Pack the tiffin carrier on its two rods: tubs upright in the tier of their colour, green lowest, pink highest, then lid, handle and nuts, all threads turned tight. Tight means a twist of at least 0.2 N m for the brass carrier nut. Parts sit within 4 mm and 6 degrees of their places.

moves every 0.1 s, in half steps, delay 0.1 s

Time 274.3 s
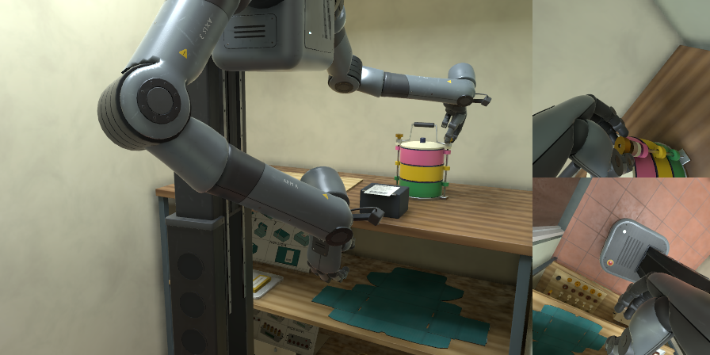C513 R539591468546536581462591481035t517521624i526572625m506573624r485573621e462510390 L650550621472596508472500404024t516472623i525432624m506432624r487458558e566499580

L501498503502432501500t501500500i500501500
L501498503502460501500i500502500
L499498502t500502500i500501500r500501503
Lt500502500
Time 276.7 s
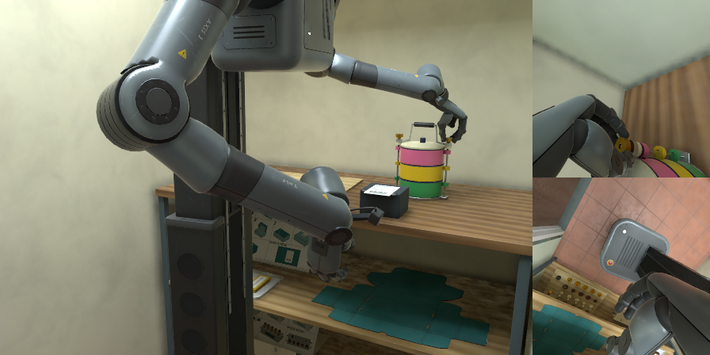C513 R539591468546536581462591481035t517521624i526572625m506573624r485573621e462510390 L650549620496595530401500487016t517469622i525436624m506436624r487458557e539488598

L502502501500486500500t500494499i500502499m500503499r500500501
L504502501499470502500t500501500i500499500m500499500
L506502502499442502500i500499500m500499500r500501501
L506502502502416501500t501501499i500498500m500498499
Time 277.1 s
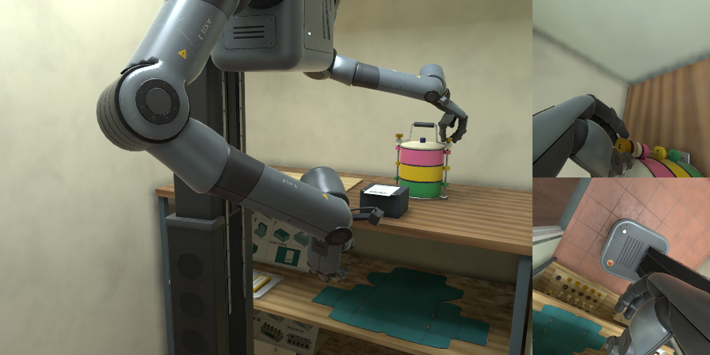C513 R538591468546536581462591481035t517521624i526572625m506573624r485573621e462510390 L650549621489596527407499463020t516471623i525434624m506435624r487458558e543493595

L507502500502406501500t501501500i500498500m500498500
L507500500503402499500i500498500e588526449
L506496502504404501500i500499500
L504494505503406502500t500501500i500501500
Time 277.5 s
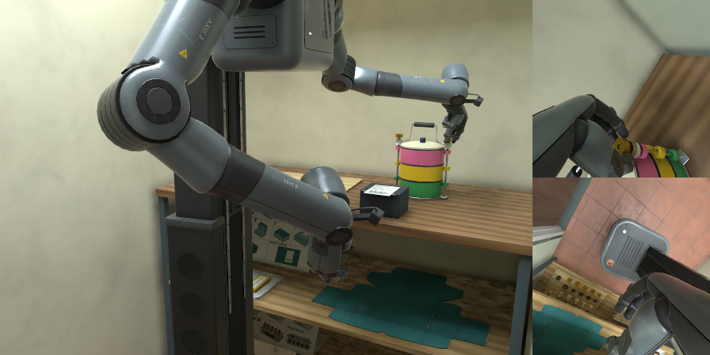C513 R539591468546536581462591481035t517521624i526572625m506573624r485573621e462510390 L650550621475596515448500415024t517472623i525432624m506433624r487459558e561499584

L502496504502416501500r500500501
L502498504502432501500
L501498503502460501500t500501500r500501503
Lm500499500
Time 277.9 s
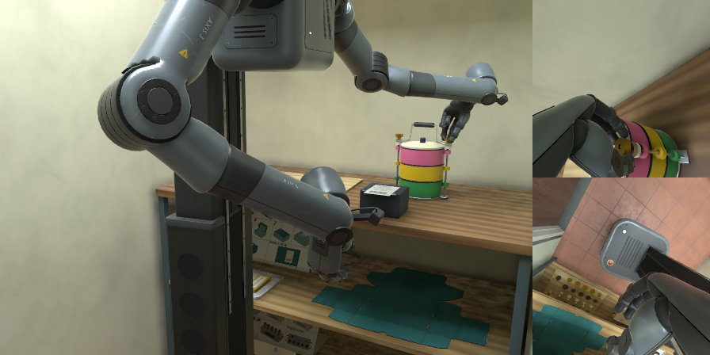C513 R539592468546536581462591481035t517521624i526572625m506573624r485573621e462510390 L650550621470595499502500400024t517473623i525433624m506432624r487459559e578497573

L497498501i500499500r500501503
hold
Lr500500501
Lr500500501
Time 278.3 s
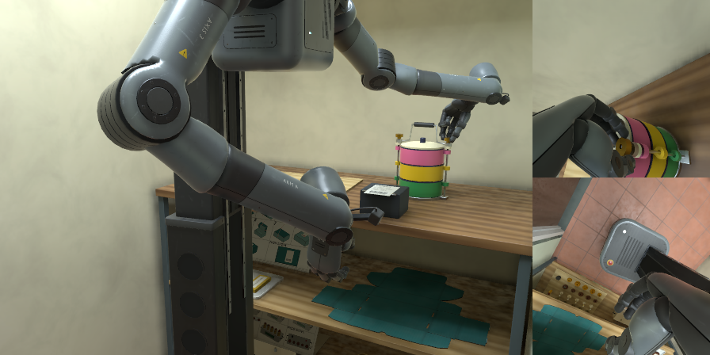C513 R539591468546536581462591481035t517521624i526572625m506573624r485573621e462510390 L650549621470595499504500400025t517474623i525433624m506432624r487460562e578497573

L502502501t500501501i500499501r500500503
Lr500500504
hold
hold
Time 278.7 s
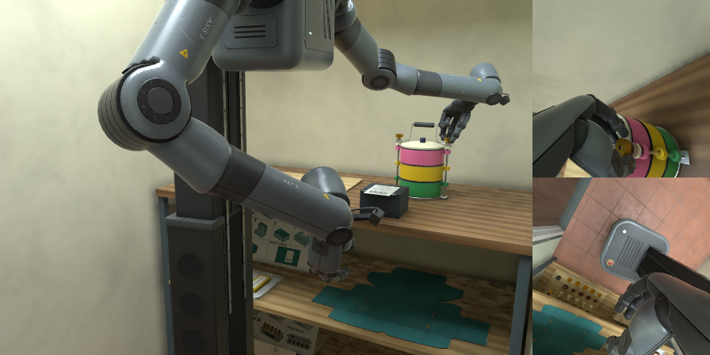C513 R539592468546536581462591481035t517521624i526572625m506573624r485573621e462510390 L650550621470595499504500400027t517475624i525431625m506432624r487460565e578496573

Lr500500501
hold
Lt500494500i499506500m500505500
L499498502500502500500
L498498499500504500500m500505500
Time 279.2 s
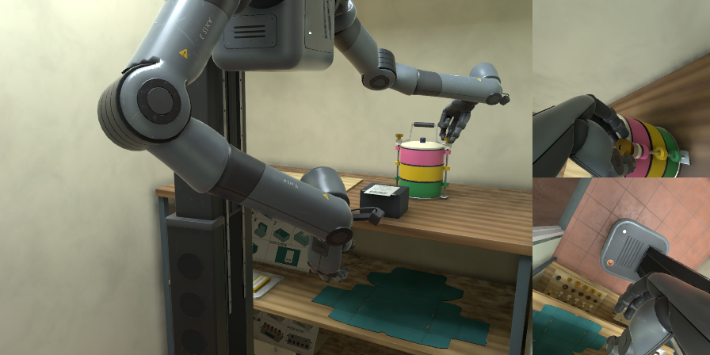C513 R539592468546536581462591481035t517521624i526572625m506573624r485573621e462510390 L650550621470595499504500400021t517472624i525435625m506435625r487460567e578496573

Lt501493498i500503499m500502499r500500499
L498500496500524500500t501486496i500507498m500504498r500500497
L498500492500562500500t501485495i499507497m500505497
L496500492498586499500t501487496i499509497m500507497r500500497e400510565
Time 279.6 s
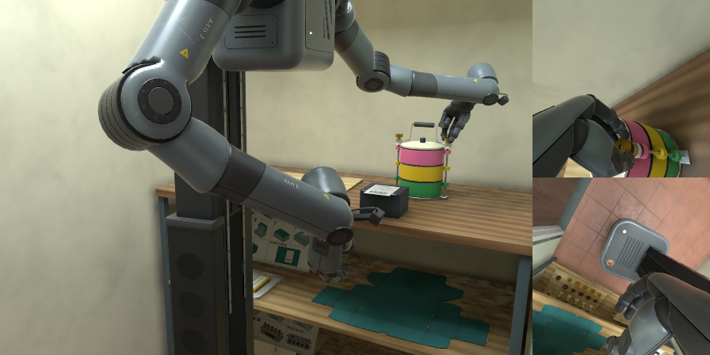C513 R539592468546536581462591481035t517521624i526572625m506573624r485573621e462510390 L650550621470595506481501402018t517469623i525435625m506435624r487460564e570499578

L493500493498594499500r500500497e396494567
L493502496498594499500t501484495i499511497m500509497r500500497e404482560
L492502497497594501500t501482494i499513496m500510496r500500497
L491502499497594501500r500500497
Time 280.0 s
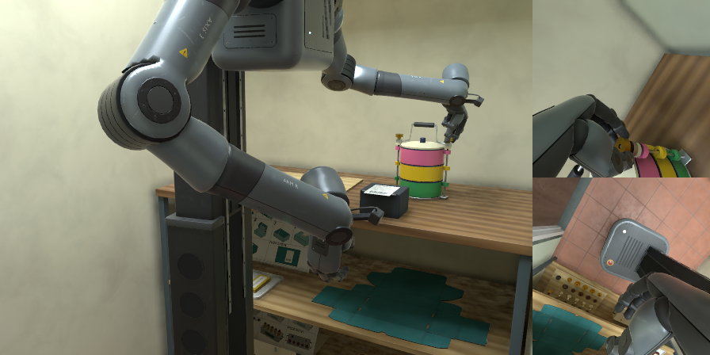C513 R539592468546536581462591481035t517521624i526572625m506573624r485573621e462510390 L650549620482595524421500439017t517469623i525435625m506435624r487460561e549496591

L492502502498594499500
L495502504498572499500i499512497m500510497r500499498
L498500503498534499500
Lt502483495i499511497m500509497r500499499
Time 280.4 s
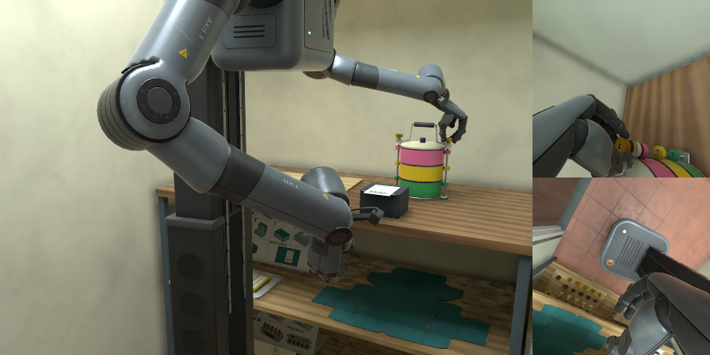C513 R538591468546536581462591481035t517521624i526572625m506573624r485573621e462510390 L650549620496595530401500486017t517469623i525436625m506435624r487459558e539488598

L501502503t501485496i499510497m500508497r500499499
Lt501487496i499508497m500507497r500499499
Lt501488497i499507498m500505498r500499499
Lt501490497i500506498
L497504505
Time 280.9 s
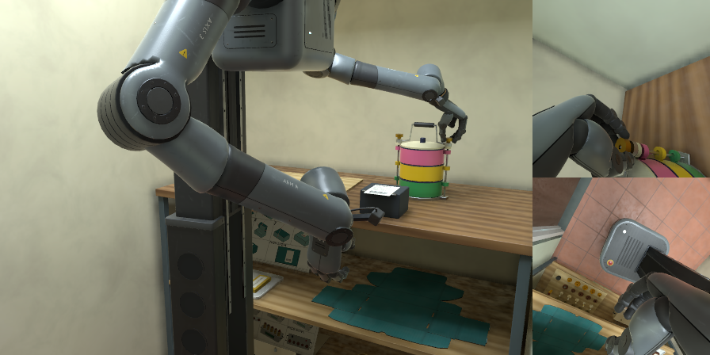C513 R539592468546536581462591481035t517521624i526572625m506573624r485573621e462510390 L650549620496595529401500486018t517470623i525436625m506436624r486458557e539488598

hold
Lt500489497i499507498
Lt501485496i499509498m500507498
Lt501484495i499510497m500507497
L498504503500496500500t501488497i499507498m500506498
L499504504500484500500t500496499i500503499m500502499
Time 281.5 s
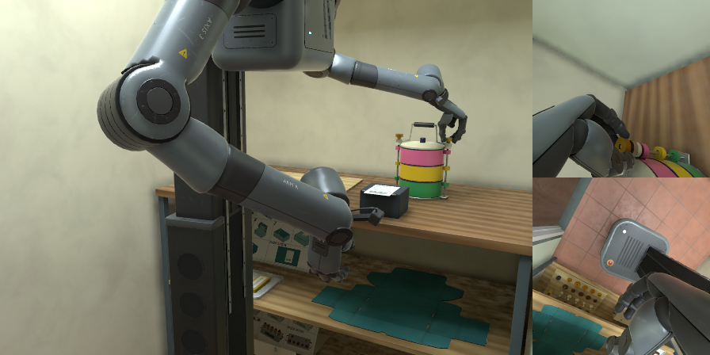C513 R539592468546536581462591481035t517521624i526572625m506573624r485573621e462510390 L650549620496596529401501485017t517469623i525436625m506436624r486457557e539489597

L502504504501468503500t500501500i500499500m500499500
L502504504501442503500t500502500i500499500m500499500e535528478
L502502504502418501500t500502500i500498500m500498500
L505502503502406501500t500503500i500498500m500498500
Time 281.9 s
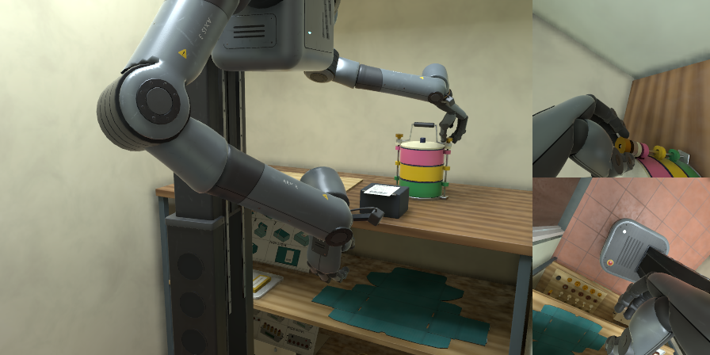C513 R539591468546536581462591481035t517521624i526572625m506573624r485573621e462510390 L649550621486596526411500454021t517471623i525433625m506434624r486457557e546495593

L506498502502404501500m500498500
L507496500503404499500
L506496502503406499500m500499500
L505496503502418501500r500501502
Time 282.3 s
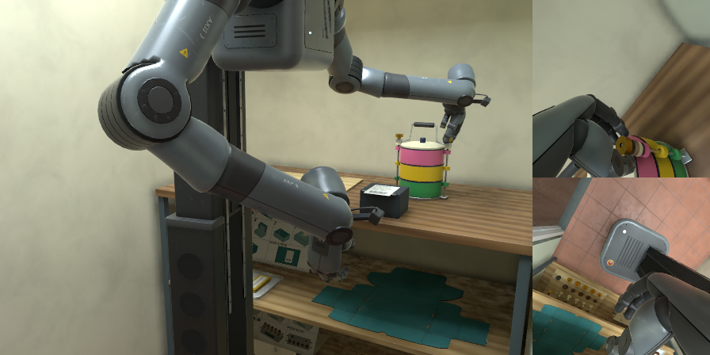C513 R539591468546536581462591481035t517521624i526572625m506573624r485573621e462510390 L649550622473596510465500406025t517474623i525432625m506432624r486457557e566500580

L503496502502434501500t500501500r500501504
L501496503502460501500
Lr500501503
Lr500501504
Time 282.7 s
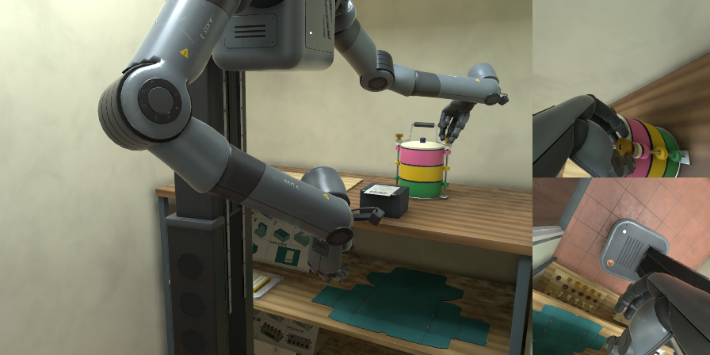C513 R539592468546536581462590481035t517521624i526572625m506573624r485573621e462510390 L650550622470596498505500400027t517475623i525432625m506432624r487459560e578497573

Lr500501505
L500500500
Lr500500503
L503500499t500495500i499505500m500505500
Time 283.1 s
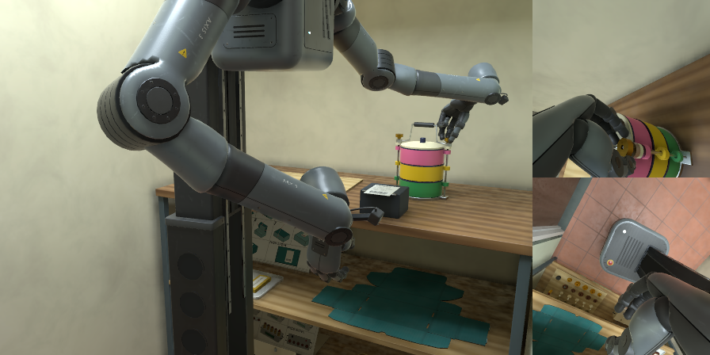C513 R539591468546536581462591481035t517521624i526572625m506573624r485573621e462510390 L650550622470596499505500400027t517475623i525432625m506432624r487460565e578497573

L504500498500502500500
L503500495500504500500
L502500497500504500500t501493498i500503499m500502499
L501502496498524499500t502483494i499509496m500507496r500500497e469508525
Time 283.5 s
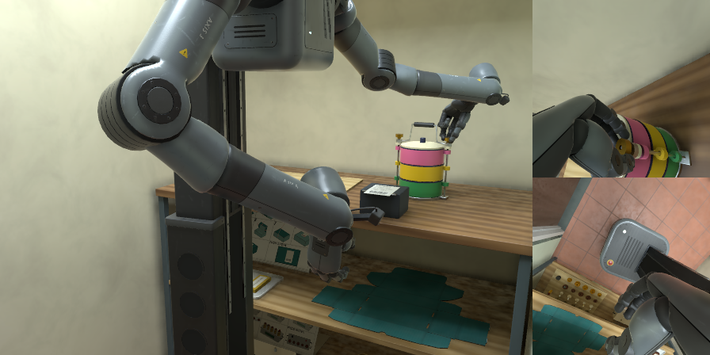C513 R539591468546536581462591481035t517521624i526572625m506573624r485573621e462510390 L650550621470595500503500400020t516472624i525435625m506435625r487460566e578497573

L500502493498562499500t503477492i499512496m500511495
L498502492498586499500t502479493r500500497
L496500492498594499500t503476491i499513496m500512495r500500497
L495502494498594499500r500500497
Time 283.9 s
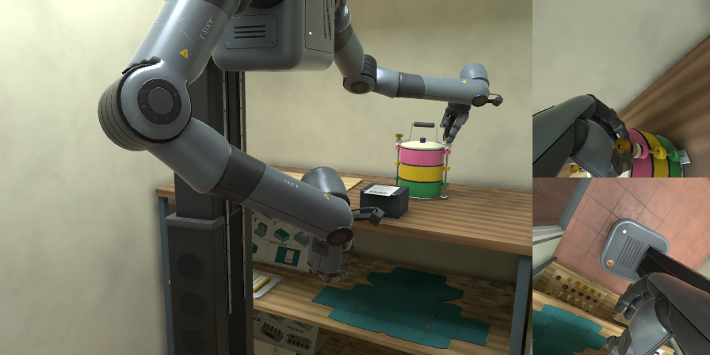C513 R538591468546536581462591481035t517521624i526572625m506573624r485573621e462510390 L650550621475596516448500415017t516469623i525436624m506436624r487460563e559499585

L493502496500594500500t503478492r500500497e410470558
L492502497499594502500t503479493i499512496r500500497
L494504501497594501500t503481493m500511495
L496502502498572499500t503482494i499511497m500510496r500499498
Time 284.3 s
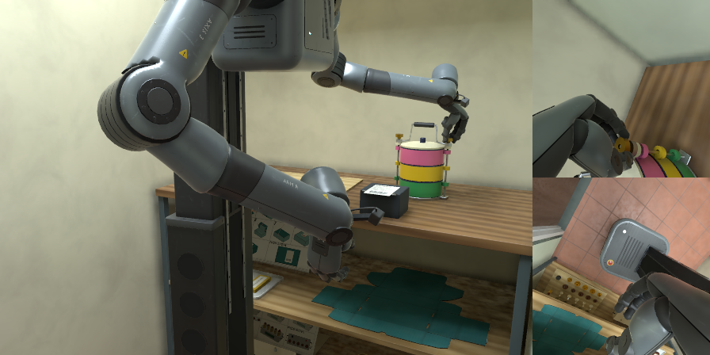C513 R539591468546536581462591481035t517521624i526572625m506573624r485573621e462510390 L650550620488595528407500462017t516469623i525436624m506436624r487460559e542491596

L499502502498534499500t503483494i499510497m500509496r500499498
Li499510497
L502502501t502484495i499509497m500508497r500499499
Lt502483494
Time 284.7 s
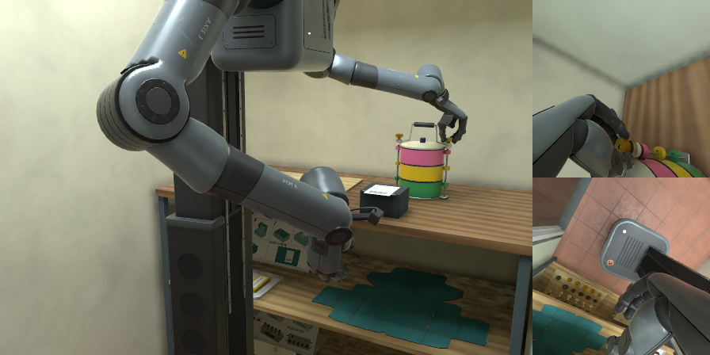C513 R539591468546536581462591481035t517521624i526572625m506573624r485573621e462510390 L650550620496595530401500486017t517470623i525437624m506436623r487459557e539488598

L502502501500492500500t501491498i500505499m500504499
L502502501500478500500t501500500i500500501m500501500r500501500
L504502501500456500500t500501500i500499500m500499500
L506502502499428502500t501501500i500498500m500498500
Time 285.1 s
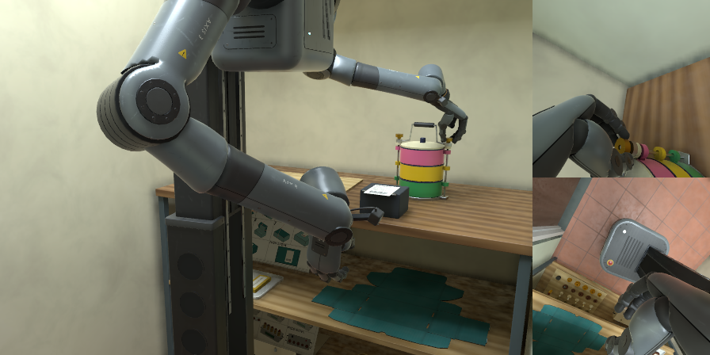C513 R538591468546536581462591481035t517521624i526572625m506573624r485573621e462510390 L650550620491596528405500469020t516472623i525436625m506435624r487459557e542492595

L507502500502408501500t500501500i500498500e570536458
L506500502502404501500t500501500i500498500m500498500
L506498502502404501500t500501500
L505496503502402501500m500499499
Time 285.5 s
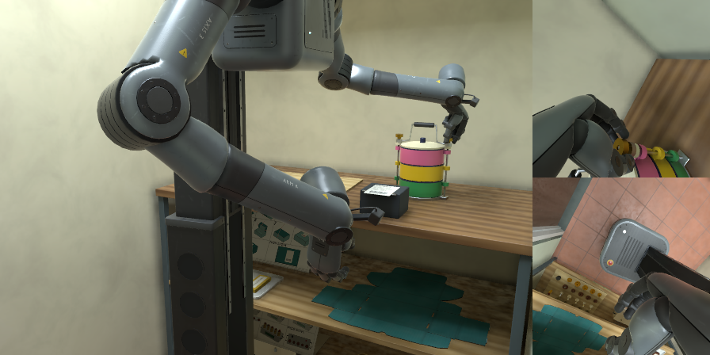C513 R539592468546536581462591481035t517521624i526572625m506573624r485573621e462510390 L650550621477596517440500420023t516473623i525433625m506432624r487459557e558499585

L504494505503410502500t500501500i500499500r500500502
L502496504503422502500t500501500r500501504
L499496504502444501500i500499500m500500501r500501505
L499498502502474501500
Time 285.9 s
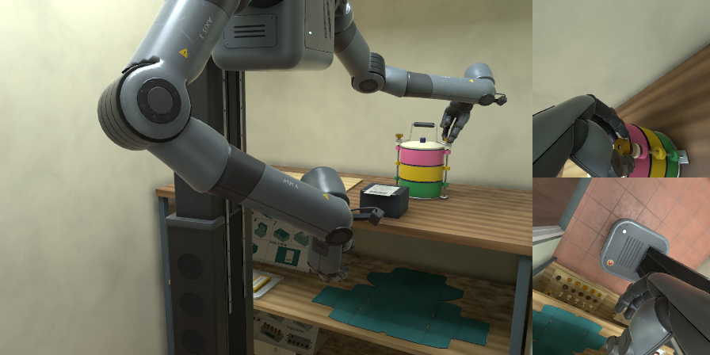C513 R539592468546536581462591481035t517521624i526572625m506573624r485573621e462510390 L651550621471596499502500400025t516474623i525432625m506431624r487460561e577497573

hold
Lt500501500r500500501
Lr500500502
Lr500500503
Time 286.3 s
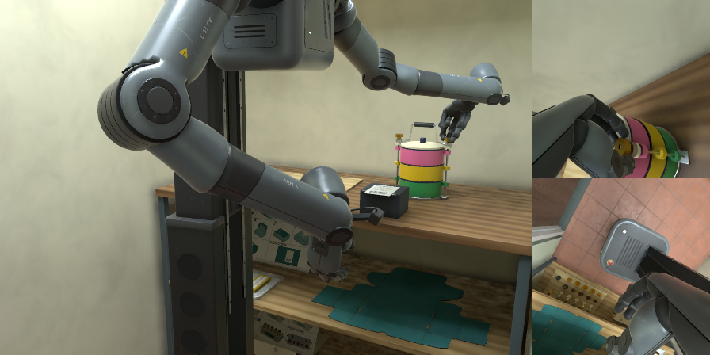C513 R539591468546536581462591481035t517521624i526572625m506573624r485573621e462510390 L650550621470595499505500400026t516474623i525432625m506432624r487460562e578496572

Lt501501501i500499500r500500503
L503498499
Lm500499500r500500502
L501498498
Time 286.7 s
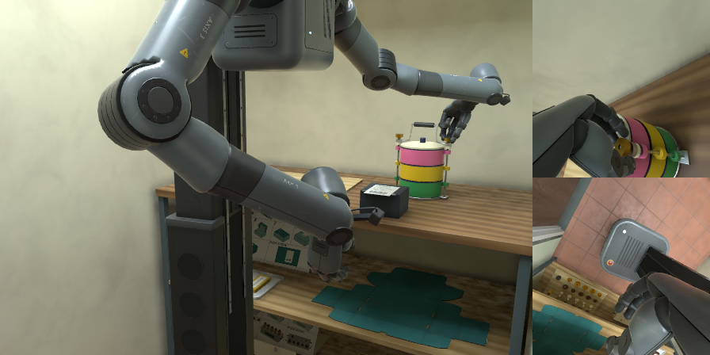C513 R539592468546536581462591481035t517521624i526572625m506573624r485573621e462510390 L651550621470595499505500400027t517475624i526431625m506432624r487460566e579496572

hold
hold
L497500501500502500500t500497500i500502500m500502500
L494500501498504499500t500494500i500505500m500505500
hold
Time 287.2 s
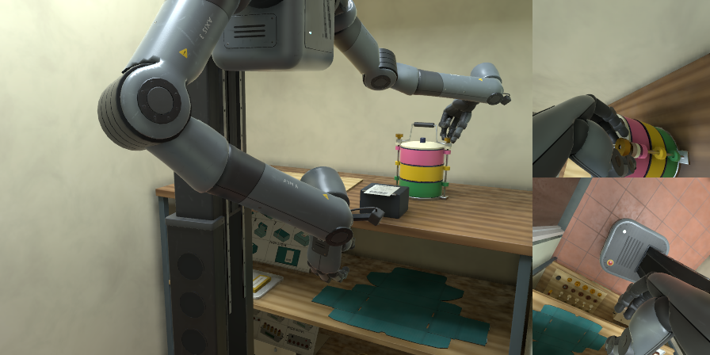C513 R539592468546536581462591481035t517521624i526572625m506573624r485573621e462510390 L650549621471596499503500400024t517473624i525433625m506432625r487460567e577497573

L498500499500510500500t500499500i500501500m500501500
L500502493500542500500t500493498i500503499m500502499r500500499
L498504492500576500500t501485495i499507498m500506497r500500497e411514560
L494502491498592499500
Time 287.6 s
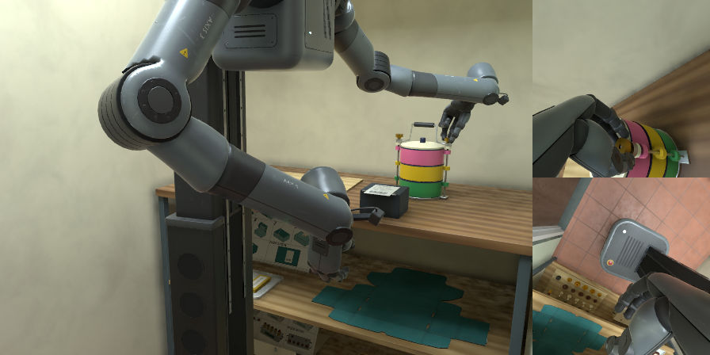C513 R539592468546536581462591481035t517521624i526572625m506573624r485573621e462510390 L650550621471596506481500402019t517469623i525434625m506433625r487460566e567499580

L492500494498594499500t502484494i499509497m500509496r500500497
L492502497498594499500t502481493i499511496m500511495r500500497
L492502497498594499500t502479492i499513496m500512495r500500497
L493502500498594499500t502476491i499513496m500513495r500500497
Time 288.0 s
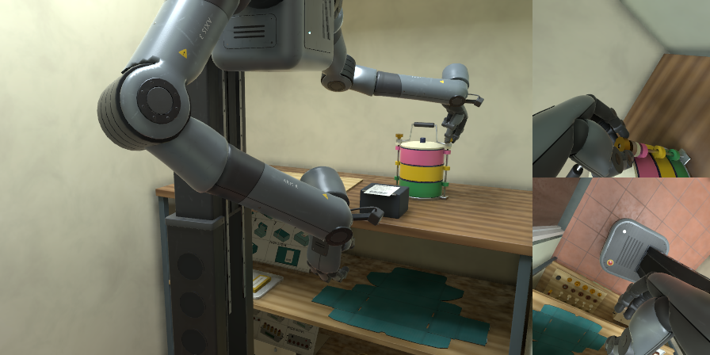C513 R539591468546536581462591481035t517521624i526572625m506573624r485573621e462510390 L650550620482595524421500439017t517467623i525435624m506434624r487460562e546495592

L496502502498586499500t503474489i499514495m500514494r500500497
L498500503498554499500
Lt503475490i499513496m500513495r500499498
Lt503479492i499511497m500512496r500499498
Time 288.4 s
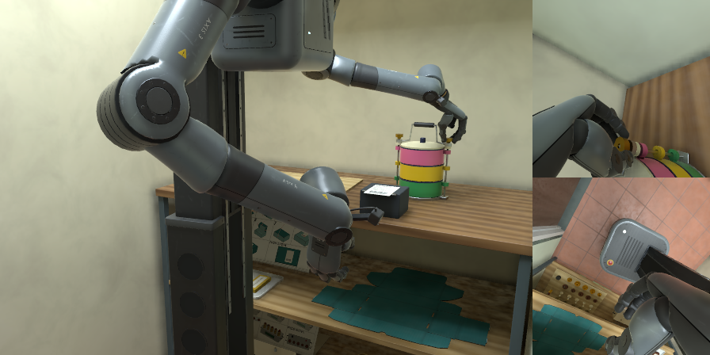C513 R538591468546536581462591481035t517521624i526572625m506573624r485573621e462510390 L649550620497596529401501486016t517467623i525436624m506434624r487460559e539489597

Lt502484494i499508498m500509497
L502500501500496500500t502487496i499507499m500507498
L503502502500486500500t500495499i500502499m500502499
L505502503500470500500t500499500i500499500m500499500r500500501e517514490
